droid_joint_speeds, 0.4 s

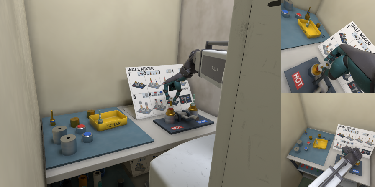R joints 25 88 77 33 -70 -64, 639 -166 144, 0 0 -100, 85 53 0, 20, tips 16 30 122, 24 65 123, 6 65 123, -8 29 69, -17 31 62. Torso joints 699. Base. Camera -147 353 433, 88 -39 -28, -40 -92 2

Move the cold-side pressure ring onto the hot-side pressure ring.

[0.00, -0.10, 0.000, 0.02, 0.09, -0.06, 0.94, -0.002, -0.002, -0.001, 0.000, 0.000, 0.000, 0.000, 0.000, 0.000, 0.000, 0.000, 0.000, 0.000, 0.000, 0.000, 0.000, 0.000, 0.000, 0.000]
